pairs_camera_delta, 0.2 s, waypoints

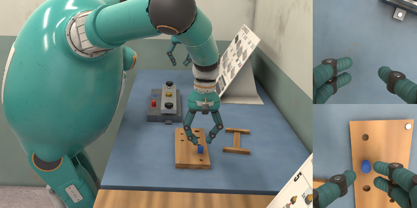R 130 99 1116, -1 94 34, -100 -2 1, 22, tips 0 -20 146, 12 19 146, -12 19 147. L 106 -187 1737, -1 94 34, -97 7 -22, 34, tips 0 26 145, 12 -24 146, -12 -25 146. Base. Camera 533, 2 -94 -34

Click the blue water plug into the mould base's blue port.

R: position x=+0 y=+13 z=+5 rotation rx=+0.1 ry=-0.4 rz=-0.1 grip=-1 thumb thumb_x=+0 thumb_y=+0 thumb_z=+0 index index_x=+0 index_y=-1 index_z=+0 middle middle_x=+0 middle_y=-1 middle_z=+0 | L: position x=+0 y=+0 z=+0 grip=+1 thumb thumb_x=+0 thumb_y=+0 thumb_z=-1 index index_x=+0 index_y=+0 index_z=+0 middle middle_x=+0 middle_y=+0 middle_z=+0 | base forward=+0 left=+0 turn_left=+0.0
